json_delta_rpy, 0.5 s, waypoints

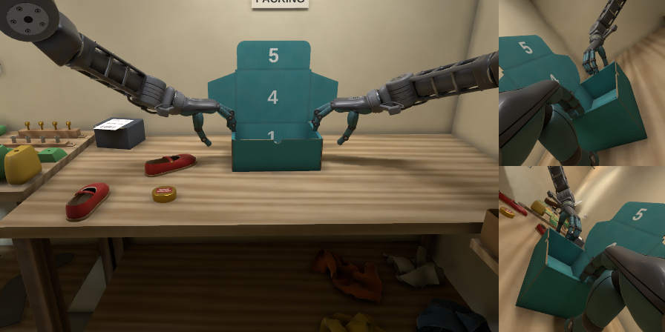R 373 -116 88, 18 40 -90, 27 86 44, 64, tips 15 8 124, 21 86 125, 4 87 124, -12 86 121. L 368 191 88, 19 -40 -90, -30 84 -44, 64, tips 15 -8 124, 21 -87 125, 4 -87 124, -12 -86 122. Base. Camera -640 119 397, 93 -1 -37, -1 -100 0

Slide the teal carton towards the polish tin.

{"right": {"position": {"x": -1.8, "y": -4.5, "z": -19.2}, "rotation": {"roll": -1.1, "pitch": 0.6, "yaw": 0.0}, "grip": 0.55, "thumb": {"thumb_x": 0.1, "thumb_y": 0.1, "thumb_z": 0.0}, "index": {"index_x": -0.1, "index_y": -0.6, "index_z": 0.5}, "middle": {"middle_x": 0.4, "middle_y": -1.9, "middle_z": 3.2}, "ring": {"ring_x": -0.5, "ring_y": 0.1, "ring_z": 0.7}}, "left": {"position": {"x": -1.0, "y": -0.9, "z": -4.7}, "rotation": {"roll": 1.2, "pitch": 0.7, "yaw": 0.1}, "grip": 0.64, "thumb": {"thumb_x": 0.1, "thumb_y": 0.6, "thumb_z": -0.4}, "index": {"index_x": -0.8, "index_y": 2.5, "index_z": 0.9}, "middle": {"middle_x": -0.8, "middle_y": 3.0, "middle_z": 3.1}, "ring": {"ring_x": 0.1, "ring_y": 0.6, "ring_z": -0.2}}, "base": {"forward": 0.1, "left": 0.0, "turn_left": 0.0}}
